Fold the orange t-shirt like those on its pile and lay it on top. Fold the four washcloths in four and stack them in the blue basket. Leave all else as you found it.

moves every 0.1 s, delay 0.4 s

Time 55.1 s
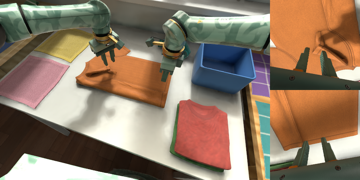C558 R532611337500600500532500595030e583535291 L472613358501600502420502440028e415543314 E512557

L493518498500503500500
L495511506
L493504512
L492500516
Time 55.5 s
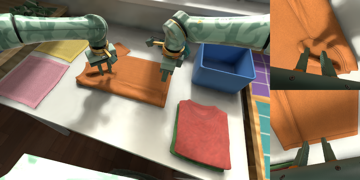C558 R532611337500600500532500595030e583535291 L468620348500600500411500454028e408545311 E512557

L491499517
L491499518
L491499519
L492499520
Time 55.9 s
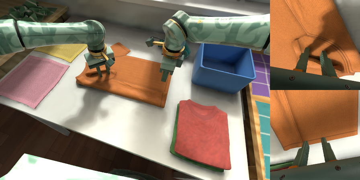C558 R532611337500600500532500595030e583535291 L465624352500600500410500455028e408548311 E512557

L492499519
L493500518
L494500516
L496499514
